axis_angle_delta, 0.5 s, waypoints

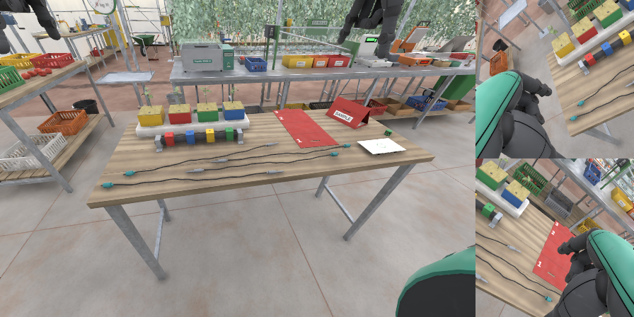R 445 -365 1308, 6 -2 -100, 99 -8 6, 71, tips 15 -12 123, 15 104 124, 6 43 75, -10 40 66, -21 39 60. L 447 146 1323, 0 0 -100, -100 0 0, 71, tips 15 12 123, 15 -104 124, 6 -43 75, -10 -40 66, -21 -39 60. Base. Head -16 35. Camera 121 -24 1351, 74 -23 -64, -28 -96 2

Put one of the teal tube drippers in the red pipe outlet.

right position: 1.9 -15.1 -9.1; rotation: -0.58 -0.28 -0.76 9.4; thumb: 0.0 0.0 0.0; index: 0.0 0.2 0.0; middle: 0.0 0.0 0.0; ring: 0.0 0.0 0.0; little: 0.0 0.1 0.0
left position: 0.0 -0.1 0.0; rotation: 0.25 -0.95 -0.20 0.1; gripper: 7.1; thumb: 0.0 0.0 0.0; index: 0.0 -0.2 0.0; middle: 0.0 0.0 0.0; ring: 0.0 0.0 0.0; little: 0.1 0.1 0.1
